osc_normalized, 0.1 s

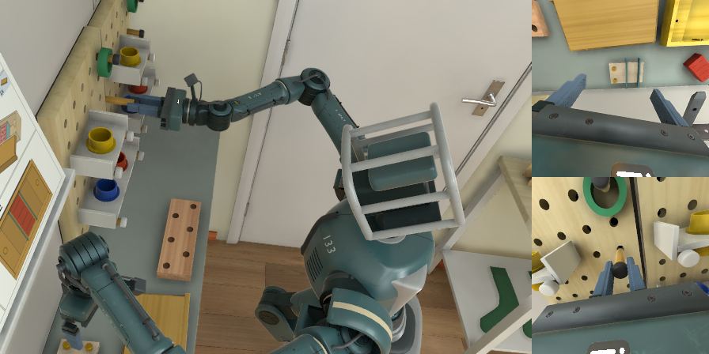R 665 -141 367, 96 27 0, 27 -96 0, 22. L 511 328 243, 0 0 -100, 0 100 0, 110. Base. Camera 228 693 1133, 6 -69 -72, -94 -28 18

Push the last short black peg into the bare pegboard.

[0.026, 0.008, 0.001, 0.000, 0.000, 0.000, 0.98, 0.000, 0.000, 0.000, 0.000, 0.000, 0.000, -1.00, 0.000, 0.000, 0.000]
